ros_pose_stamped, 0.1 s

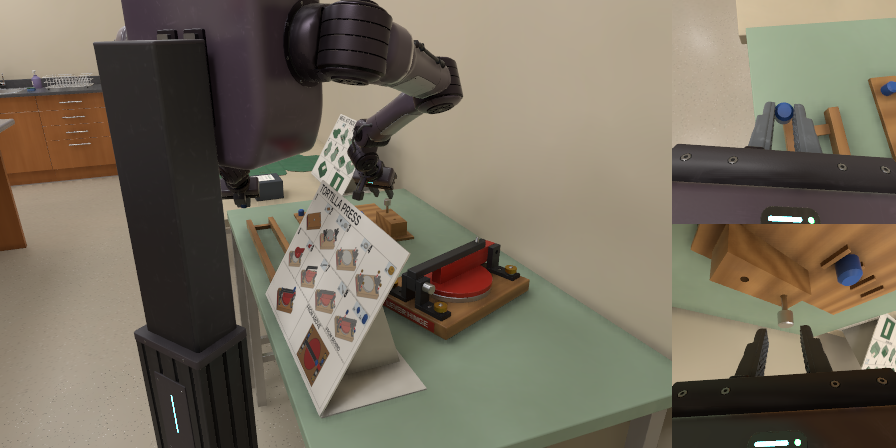R 655 36 944, 70 8 -71, -11 99 0, 34. L 457 414 910, 55 45 -71, 63 -77 0, 18. Base. Camera -568 -616 1396, 77 52 -37, 55 -83 -2
right_pose: {position: {x: 0.6551, y: 0.0362, z: 0.9443}, orientation: {x: -0.050, y: 0.924, z: 0.021, w: 0.379}}
right_gripper: {position: 0.0336}
left_pose: {position: {x: 0.4571, y: 0.4144, z: 0.9099}, orientation: {x: -0.870, y: -0.311, z: -0.360, w: 0.128}}
left_gripper: {position: 0.0184}
base: {forward: 0.0000, left: 0.0000, turn_left: 0.000}

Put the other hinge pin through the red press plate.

right_pose: {position: {x: 0.6725, y: 0.0389, z: 0.9302}, orientation: {x: -0.051, y: 0.924, z: 0.022, w: 0.379}}
left_pose: {position: {x: 0.4573, y: 0.4146, z: 0.9097}, orientation: {x: -0.870, y: -0.310, z: -0.360, w: 0.128}}
left_gripper: {position: 0.0000}
base: {forward: 0.0001, left: 0.0000, turn_left: 0.000}
